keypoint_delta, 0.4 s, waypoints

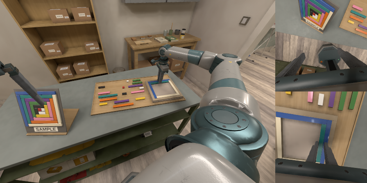R 187 536 684, 0 100 0, -20 0 98, 23. L -377 256 176, 0 100 0, 77 0 64, 128. Base. Head -40 44. Camera 1440, 0 70 72, 100 0 0

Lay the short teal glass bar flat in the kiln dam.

R493489498 L501500500499499500499500500 B500500500
